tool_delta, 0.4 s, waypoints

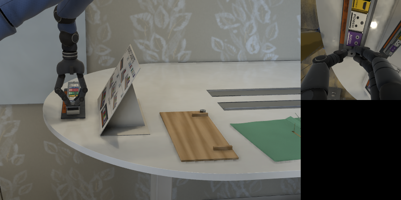R -313 605 1748, 1 100 0, 97 -1 26, 15, tips 0 -20 177, 15 17 179, -15 18 179. Base. Camera 1728, 1 32 95, 100 -2 0

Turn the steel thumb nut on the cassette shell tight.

R502500501500499588486t500525487i500480490m500478489 B500500500
